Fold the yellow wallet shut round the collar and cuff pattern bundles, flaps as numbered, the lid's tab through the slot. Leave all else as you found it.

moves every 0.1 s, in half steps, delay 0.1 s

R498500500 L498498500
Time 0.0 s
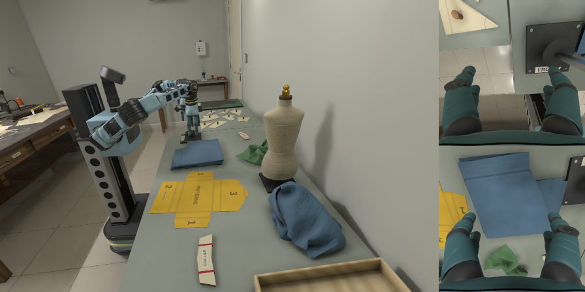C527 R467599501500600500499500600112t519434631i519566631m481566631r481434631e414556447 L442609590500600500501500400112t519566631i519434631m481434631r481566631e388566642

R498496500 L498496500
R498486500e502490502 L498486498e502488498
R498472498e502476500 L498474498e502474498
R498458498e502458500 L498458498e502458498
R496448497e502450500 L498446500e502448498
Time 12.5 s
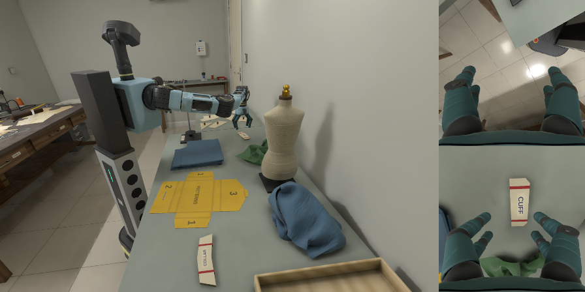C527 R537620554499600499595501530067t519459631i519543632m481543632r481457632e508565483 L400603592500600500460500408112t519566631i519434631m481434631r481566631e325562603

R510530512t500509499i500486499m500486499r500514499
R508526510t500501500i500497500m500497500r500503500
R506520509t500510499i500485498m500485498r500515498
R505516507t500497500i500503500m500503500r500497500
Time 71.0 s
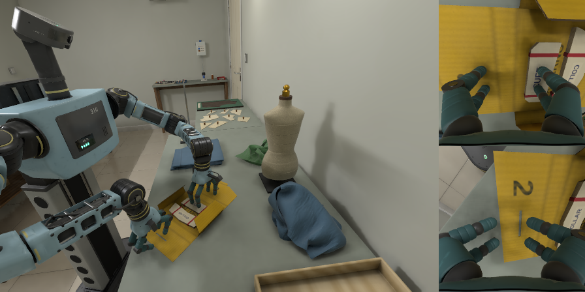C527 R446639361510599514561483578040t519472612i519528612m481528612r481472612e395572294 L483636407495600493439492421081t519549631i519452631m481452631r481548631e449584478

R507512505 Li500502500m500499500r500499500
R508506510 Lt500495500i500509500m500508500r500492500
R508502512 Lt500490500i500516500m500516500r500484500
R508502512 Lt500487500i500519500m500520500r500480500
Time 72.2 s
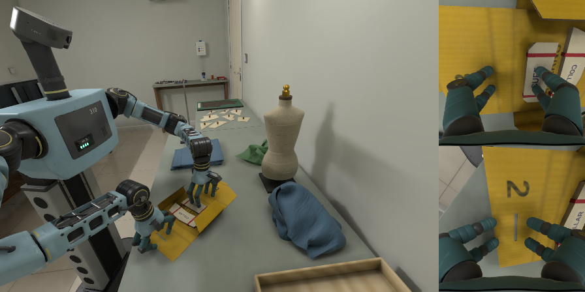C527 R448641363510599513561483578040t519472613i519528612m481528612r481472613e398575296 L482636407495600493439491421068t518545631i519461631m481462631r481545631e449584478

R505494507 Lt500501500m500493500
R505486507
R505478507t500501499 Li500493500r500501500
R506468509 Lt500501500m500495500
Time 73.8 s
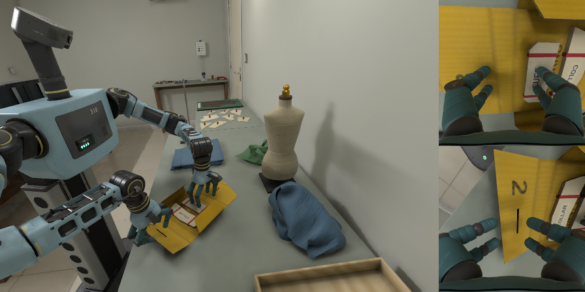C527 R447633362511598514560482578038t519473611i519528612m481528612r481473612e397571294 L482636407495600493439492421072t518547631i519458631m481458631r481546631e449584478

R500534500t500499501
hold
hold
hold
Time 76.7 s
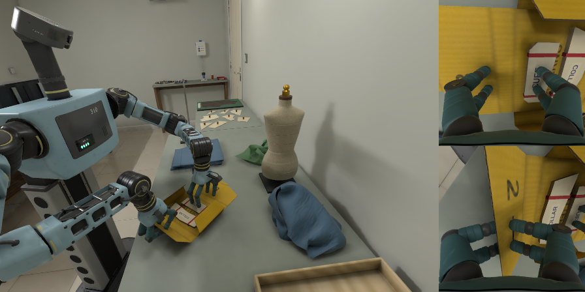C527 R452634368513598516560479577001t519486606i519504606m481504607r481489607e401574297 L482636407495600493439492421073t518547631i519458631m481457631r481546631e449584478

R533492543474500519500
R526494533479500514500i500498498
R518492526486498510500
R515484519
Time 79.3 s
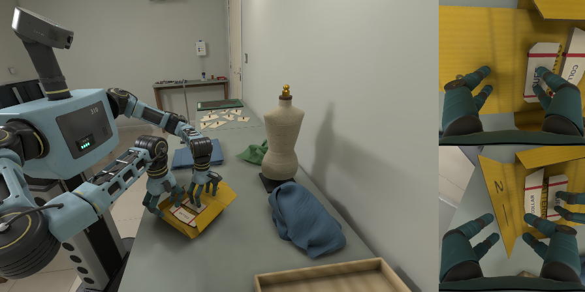C527 R457614373502600502577497564056t519460629i519532629m481532628r481465628e417570308 L482636407495600493439492421073t518547631i519458631m481457631r481546630e449584478

R467488416530622493500t500495501
R461510407537628497500e352476409
R467538414540626502500r500499500e350468423
R477558430544618504500
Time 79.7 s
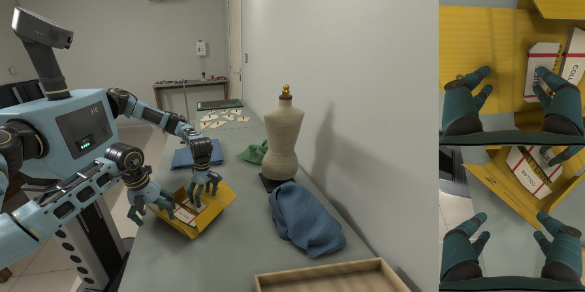C527 R451612359512598516599488498079t519452631i519547631m481547631r481452631e400568294 L482636407495600493439492421073t518547631i519458631m481457631r481546631e449584478

R491568453542598506500
R502564478536576505500
R520564510524546503500
R535560539512522500500
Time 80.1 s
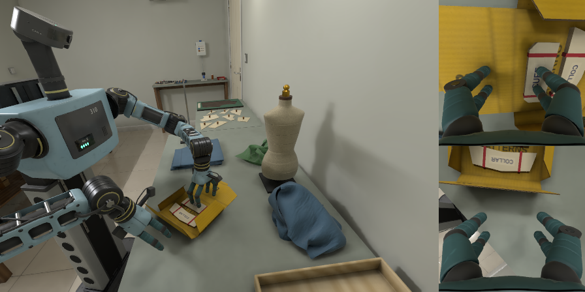C527 R450622352523593529582498443079t519452631i519548631m481548631r481452631e381563287 L482636407495600493439492421073t518547631i519458631m481457631r481546631e449584478

R546530558497506506500
R549494566481500515500
R550472567472500521500
R547476564467500522500
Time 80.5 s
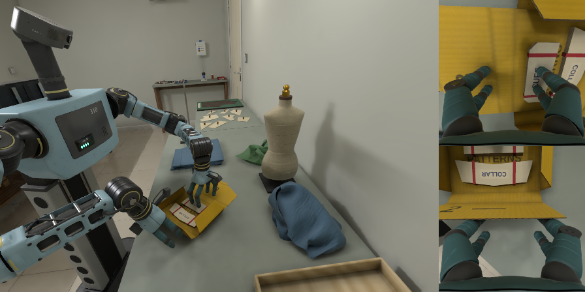C527 R457627360519595526579501438079t519452631i519548631m481548631r481452631e390572292 L482636407495600493439492421073t518547631i519458631m481457631r481546631e449584478

R540490556474500518500
R534502547
R524516533503500496500
R518524524519500483500
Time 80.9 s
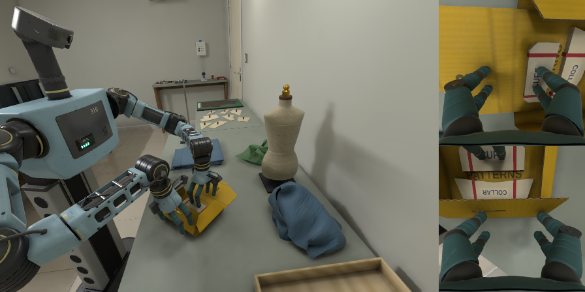C527 R464625369510599513579500438079t518452631i519548631m481548631r481452631e408577303 L482636407495600493439492421073t518547631i519458631m481457631r481546630e449584478

R511530516531500475500
R510532514534500472500
R508528512531500475500e450506472
R508524512524498480500e463504481
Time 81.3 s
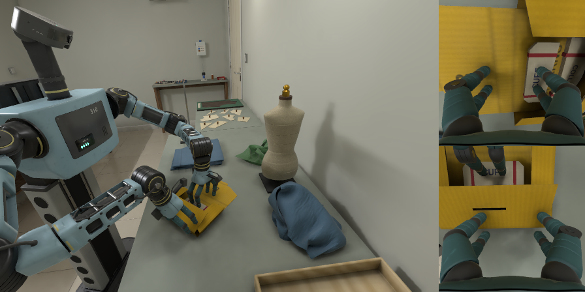C527 R466630372522593529579500438080t518452631i519548631m481548631r481452631e403579302 L482636407495600493439492421073t518547631i519458631m481457631r481546630e449584478

R510516512512498490500
R510512512500500498500
R508506512493500505500
R506504509491500506500 L497514504
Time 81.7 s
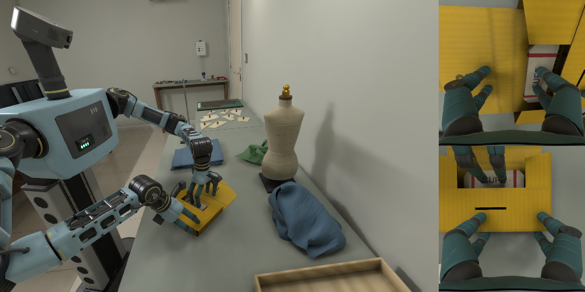C527 R468632374527590535579500439080t519452631i519548631m481548631r481452631e400580300 L482636407495600493439492421073t518547631i519458631m481457631r481546630e449584478

R503504505 L497498504
L497480504
L498476502
Rr500500501 Lt500501500i500497500m500497500r500501500
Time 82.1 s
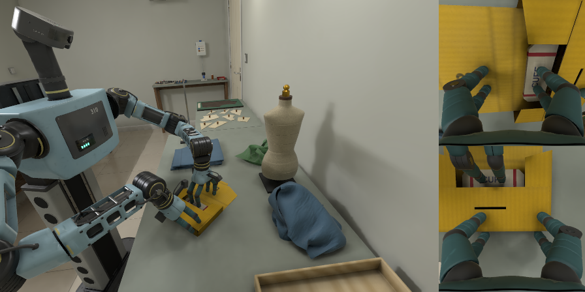C527 R469632375525591532579500439080t519451631i519548631m481548631r481452631e402580302 L482635407495600494439492421077t519547631i519454631m481454631r481547631e449583478

hold
R498506502 Lr500501500
Rr500501500
L502498502t500495498i500505498m500505498r500495497
L509484508500500502500t500487488i500512487m500512487r500486485
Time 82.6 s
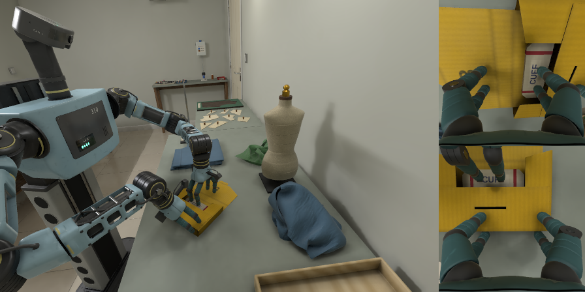C527 R469632375525591532579500439080t519452631i519548631m481548631r481452631e402580302 L482633407496600494439493421079t519548631i519452631m481452631r481547631e449583478

L522470514498500502500t500484485i500513486m500514486r500483483
L548472527495500503500t500486485i500515484m500515484r500486485
L574486538493500505500t500496499i500510498m500510498r500492499
Rt499500501 L593502548493500505500t500499497i500503495m500503495r500497496
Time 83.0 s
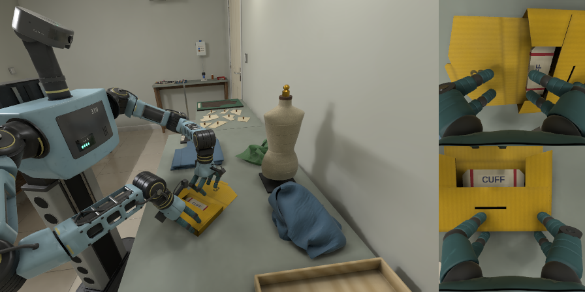C527 R469632375525591532579500439080t519452631i519548631m481548631r481452631e402580302 L487629410494600493439491421046t519530615i519468617m481468617r481530615e450581479

L598510551493500505500t500495497i500507497m500507497r500492496
L593514548493502503500t500485490i500520489m500520489r500480487
L581520544493502503500t500498499i500503498m500503498r500498498
Rt499500500i500499500 L559526532t500493495i500512491m500512491r500491494
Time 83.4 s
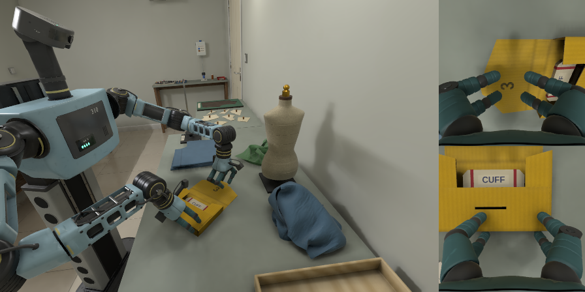C527 R469632375525591532579500439080t519452632i519548631m481548631r481452631e402580301 L503631418490599489439485422025t519521611i519481612m481481612r481518610e452577477

L537530521496500501500t500507502i500490501m500490501r500512504
L518524512r500510503
Lt500507502
Lr500505501
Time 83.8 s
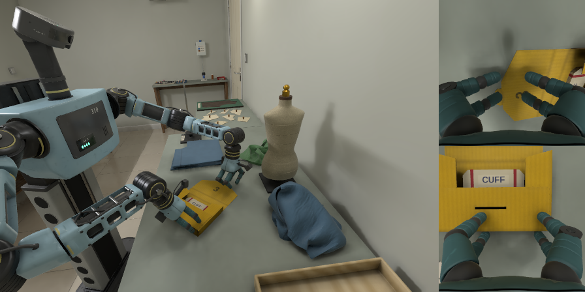C527 R469632375525591532579500439080t519452631i519548631m481548631r481452631e402580301 L510635421489598486439482422035t519526612i519475612m481476611r481525612e453576472

Rm500500501
hold
L498502500
L498514500500498500500
L498526500
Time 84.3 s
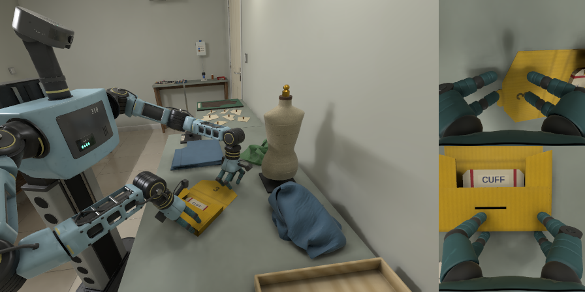C527 R469632375525591532579500439080t519452631i519548631m481548631r481452631e402580301 L510636421489599487439483422040t519528612i519472612m481472612r481528612e453576472

L498530500
Rt498500499 L496524497
L495516495
Rm500500499 L493508493
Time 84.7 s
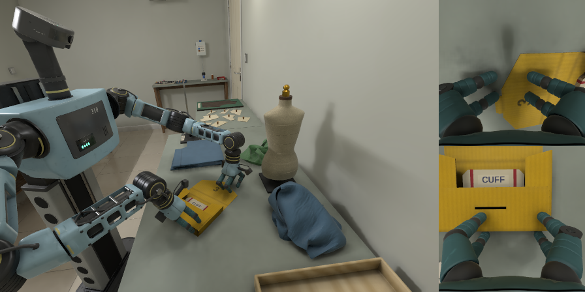C527 R469632375525591532579500439080t518452631i519548631m481548632r481452631e402580302 L510640421489599487440483422040t519528612i519472612m481472612r481528612e452577471

L491504492
Rt500501500r500499500 L490502490
Rt500501501i500498500 L489502492
L491502492
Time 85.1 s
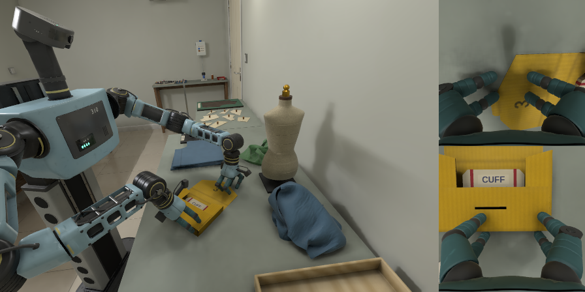C527 R469632375525591532579500439081t518452630i519548631m481548631r481452631e402580302 L509641419490599487440483422040t519528612i519472612m481472612r481528612e452578470

L493502495
Rt501501501 Li500499500
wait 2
L494498497
L493492495
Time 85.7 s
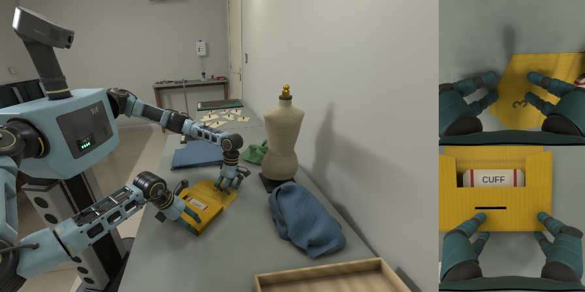C527 R469632375525591533579500439080t518452631i519548631m481548631r481452631e402580301 L508641419490599487440483422040t519528612i519472612m481471613r481528612e452578470

Ri500498501r500500501 L493482495
L493472495e505490507
L493460493e506484509
Rr500501500 L490450488m500504497
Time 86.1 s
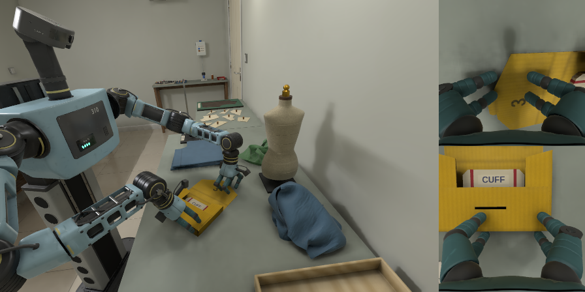C527 R469632375525591532579500439080t519452631i519548631m481548631r481452632e402580301 L508638418490599487440483422040t519528612i519472612m481469615r481528612e452578471

L483438481m500505496
L477430471
L467432459m500506495
Rr500501499 L462438452
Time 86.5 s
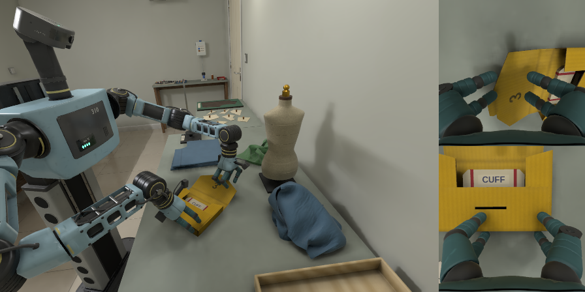C527 R469632375525591532579500439080t519452631i519548631m481548631r481452632e402580301 L506629416490599487440484422040t519528612i519472612m481469615r481528612e454575473

Rt500501500 L465456457m500505495
L479480474
L510516514
Rr500499500 L537548552m500500501
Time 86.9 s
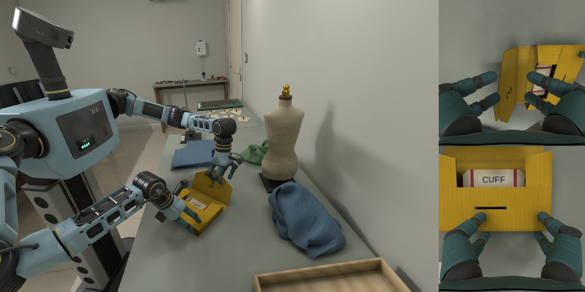C527 R469632375525591532579500439080t519452631i519548631m481548631r481453631e402580301 L501620410490599487440484422040t519528612i519472612m481475609r481528612e454573472

L549572566495498503500m500498502
L542578559493500505500m500498503
L522574543489500506500m500497503
Rt500502500 L501564529488500508500
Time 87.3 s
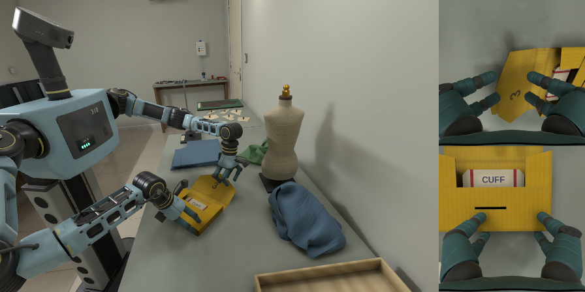C527 R469632375525591532579500439080t519452631i519548631m481548631r481452631e402580301 L508630418488598485440481422040t519528612i519472612m481474610r481528612e454575473

L481550525
L471532523500500500500
L474520518510500490500e489514539
Rt499502501i500498500r500500501 L484514509519500483500
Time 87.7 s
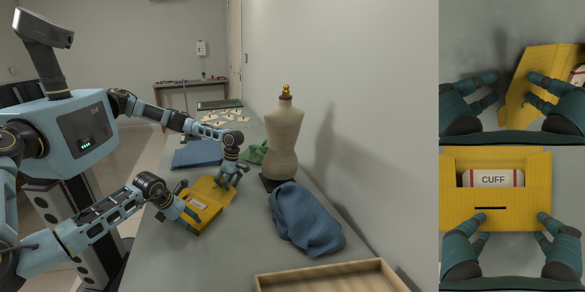C527 R469632375525591532579499439080t519452631i519548631m481548631r481452631e402580301 L506639423484597481441475423040t519528612i519472612m481472612r481528612e451579476

L493510503526500479500
L498508500528500479500
Rr500499500 L498504500526500481500
L496500497521500484500r500501501
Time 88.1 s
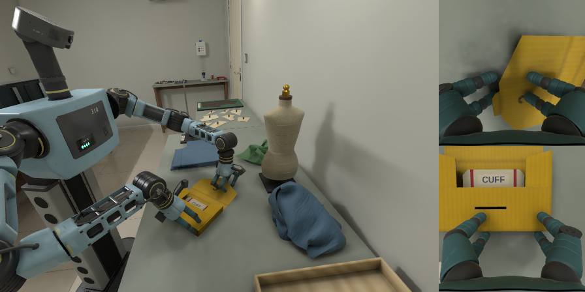C527 R469632375525591532579500439080t519452631i519548631m481548631r481452631e402580301 L505641424495600493439492421039t519528612i519472612m481471613r481527612e451580479

Rt499502500 L495498495519500487500
L492498490516500489500t500501501m500502498
L488500488509500494500
Rm500500501 L487502485502500500500m500503497r500503502
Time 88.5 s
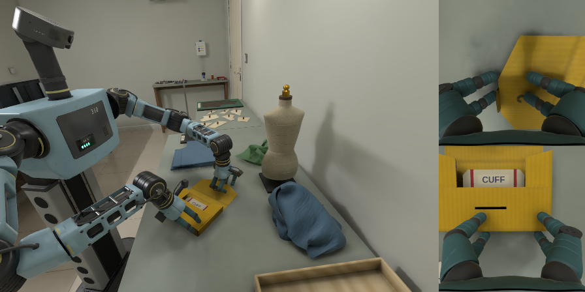C527 R469632375525591532579500439080t519452631i519548631m481548631r481452631e402580301 L505641424504600504439506421039t519527612i519472612m481470614r481527611e451579478

L487504485493500507500t500502502
L489504484t500502501m500503497
Rt499503501 L501498486502500498500t500501500
L515494487514500488500t500500499r500499499
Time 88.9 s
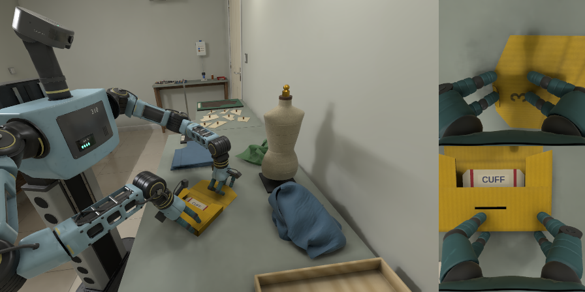C527 R469632375525591532579500439080t519452631i519548631m481548631r481452631e402580302 L503641421502600503439504421041t519529613i519472612m481473612r481529613e451580477

L532492494512498492500t500499499
L538496503498500502500m500500501
Rr500498500 L535500511477500516500m500499501
L522502512460500527500m500498502
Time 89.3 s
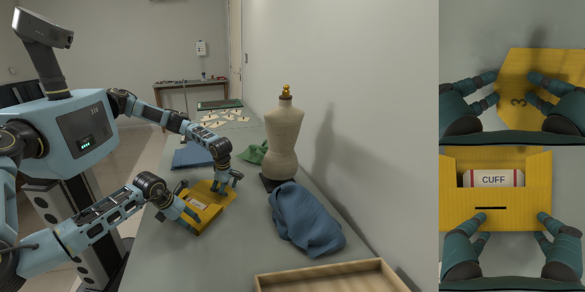C527 R469632375525591532579500439080t519452631i519548631m481548631r481452631e402580302 L507640420505600508439510421040t519528612i519472612m481474610r481528612e452578471

Rt500503500 L510500510455500532500
L501498504457500533500
L493496495467500524500
L487496485479500514500
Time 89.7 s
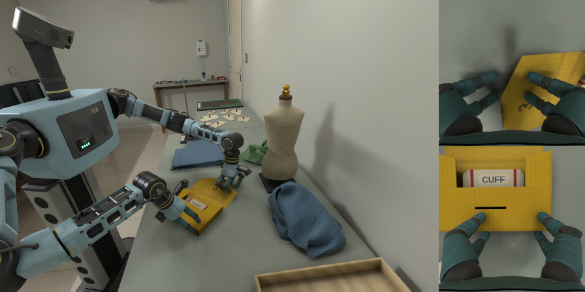C527 R469632375525591532579500439080t519452631i519548631m481548631r481452631e402580301 L509640421488598485440481422040t519528612i519472612m481472612r481528612e452578471

Rm500500499 L483494481
Rt499503500r500499499 L483494481
L488494488502500498500
Ri500498501
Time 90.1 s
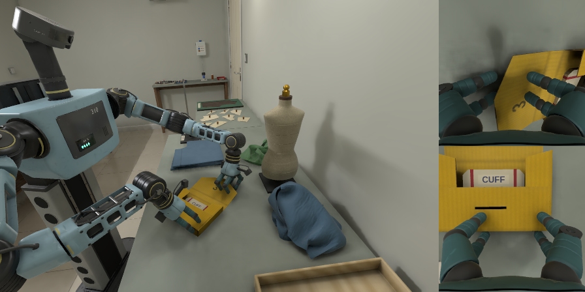C527 R469632375525591532579500439080t519452631i519548631m481548631r481452631e402580301 L507639417482595476442470425040t519528612i519472612m481472612r481528612e452578470

hold
hold
Rr500499500 L496498499505500497500t500497497i500503497m500502497r500497497
L493494495510500492500
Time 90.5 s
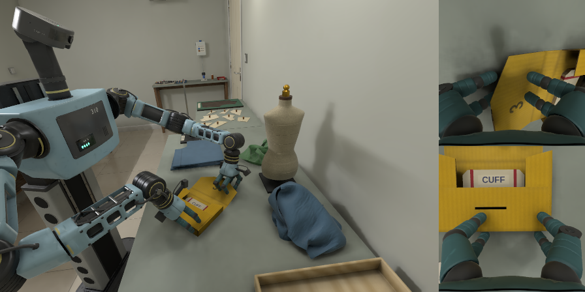C527 R469632375525591532579500439080t518452631i519548631m481548631r481452631e402580301 L506639417482596477441471424040t519528612i519472612m481472612r481528612e452579471

L488494488t500497498m500503498
Rm500500501 L485494483503500496500t500496500i500504499m500503499r500496499e502498502
Rr500500501 L485492481498500502500t500495499i500504499m500504499r500496499
Rt500503501 L487486485497500504500t500495500i500505500r500495500
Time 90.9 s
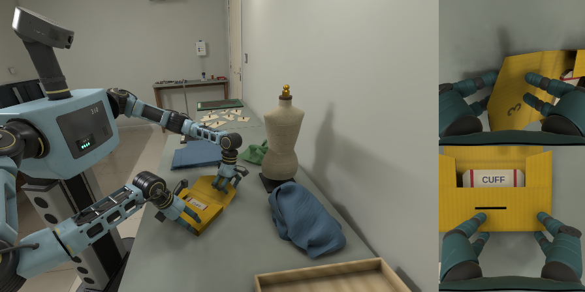C527 R469632375525591532579500439080t518452631i519548631m481548631r481452631e402580301 L505638415486597481440477423033t519524610i519475609m481475610r481525610e452579471

L492480490497500504500t500495500i500505500m500505500r500495500
L495478495t500495500i500505500m500505500r500495500
Ri500499500 L498480498t500495500i500505500m500505500r500495500
L498486500t500495500i500505500m500505500r500495500
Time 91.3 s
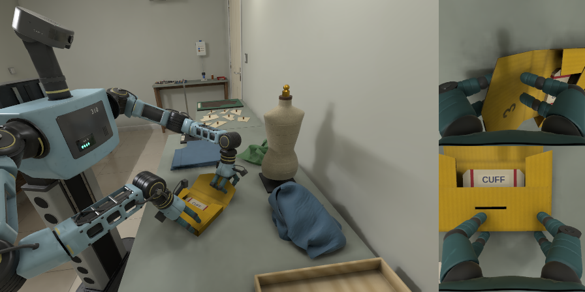C527 R469632375525591532579500439080t519452631i519548631m481548631r481452631e402580301 L503636413484597480441474423021t519518609i519480609m481480610r481519609e452578472

L499492504t500495500i500505500m500505500r500495500
L501496504t500495500i500500499m500505500r500495500
Rm500500499 L501498504t500495500m500505500r500495500
Lt500495500m500506500r500495500
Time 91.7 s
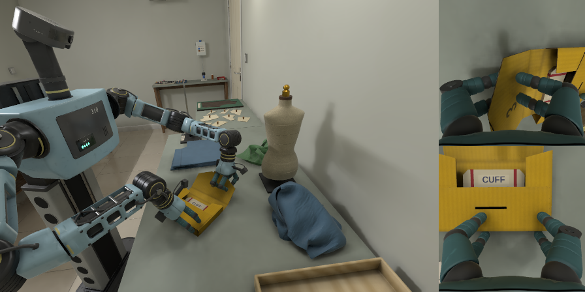C527 R469632375525591532579500439080t519452631i519548631m481548631r481452631e402580301 L503634413484597480441474424011t519512609i519485610m481485610r481514609e452578472

Lt500495500i500499500m500500499r500495500
Lt500495500r500495500
Rr500500499 Lt500500499r500495500
Ri500498499 Lt500499498i500503499m500506497r500498498
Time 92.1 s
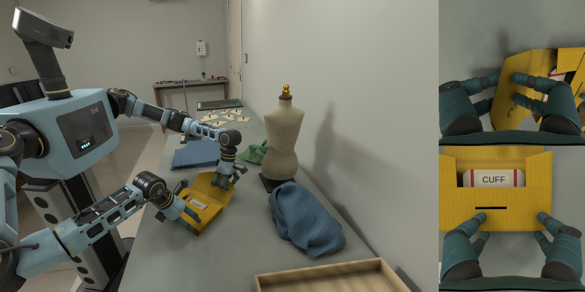C527 R469632375525591532579500439080t519452631i519548631m481548631r481452631e402580301 L503634413484597480441474424007t519506610i519483609m481486610r481508609e452578472

Rt499502500 Lt500498497i500506497m500510495r500497496
L496494499502500498500t500495496i500508495m500511493r500495494
Ri500499500 L491486492505500497500m500509494
Rm500500501r500500501 L483478481510498492500i500504497r500496497
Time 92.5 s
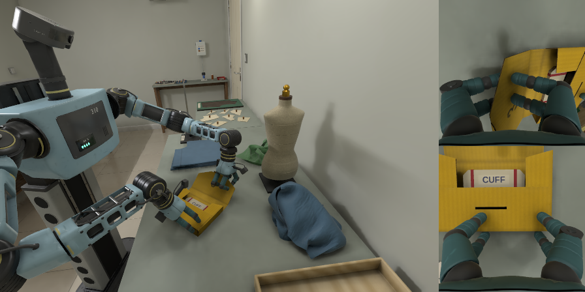C527 R469632375525591533579500439079t518452631i519547630m481548630r481452631e402580302 L503634413484597480441474424004t519506608i519487608m481489609r481506607e452578472

Rt500502501 L472472466514498488500
Ri500500501 L464474454519498483500r500497498
L459482447524500482500
L462490452524500482500i500501500m500506497r500498499
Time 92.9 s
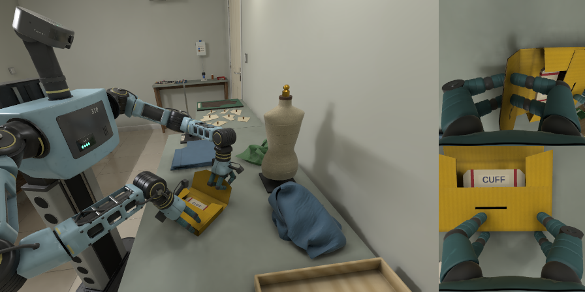C527 R469632375525591533579500439079t519452631i519547630m481548631r481452631e402580302 L500630408490599487440484422000t519504607i519489605m481491607r481504606e453577471

L471494462519500485500m500505498
Rt500501500 L479492474514500490500i500500501
L482484478
Ri500501501 L482478478r500497498
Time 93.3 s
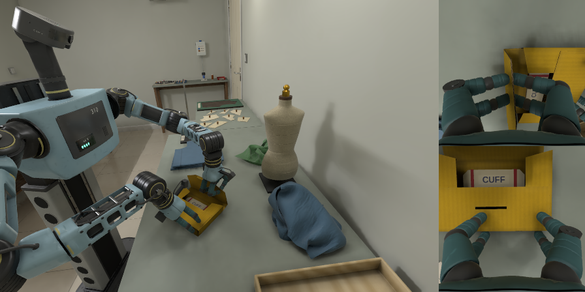C527 R469632375525591533579500439079t519452631i519547631m481548631r481452631e402580302 L495628402500600499439499421000t519504607i519490605m481491607r481505607e453576466

L479472474
L477474471
Rr500501499 L477480471
Ri500502500 L485488483498498500500
